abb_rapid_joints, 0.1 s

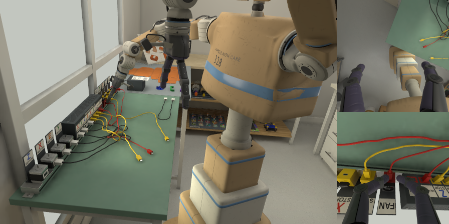R joints 78 72 -105 86 -41 -16 32, 439 -557 68, 41 -14 -90, 36 93 2, 15, tips 0 -16 145, 0 16 146. L joints 140 13 -119 97 -69 45 -100, 377 161 363, 0 0 -100, 0 -100 0, 126, tips 0 75 146, 0 -74 147. Torso joints 555. Base. Camera 622 712 583, -36 -84 -42, -93 37 5
T_ROB_R: MoveAbsJ [78.4,71.9,-104.9,85.8,-40.9,-15.7,32.0], vmax, fine, tool0;
T_ROB_R: g_MoveTo 15.3;
T_ROB_R: Set_thumb [0.0,-16.3,145.1];
T_ROB_R: Set_index [0.0,15.6,146.3];
T_ROB_L: MoveAbsJ [140.1,13.4,-119.2,97.3,-68.5,45.3,-100.0], vmax, fine, tool0;
T_ROB_L: g_MoveTo 126.1;
T_ROB_L: Set_thumb [0.0,74.6,146.0];
T_ROB_L: Set_index [0.0,-74.0,146.6];
Set_torso [555.4];
Set_base [0.0,0.0,0.0];

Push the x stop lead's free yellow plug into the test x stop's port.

T_ROB_R: MoveAbsJ [80.7,75.1,-103.9,94.5,-42.9,-15.6,25.6], vmax, fine, tool0;
T_ROB_R: g_MoveTo 25.6;
T_ROB_R: Set_thumb [0.0,-21.3,146.1];
T_ROB_R: Set_index [0.0,21.2,146.2];
T_ROB_L: MoveAbsJ [140.0,13.4,-119.3,97.3,-68.5,45.3,-100.0], vmax, fine, tool0;
Set_base [-0.2,0.0,0.0];
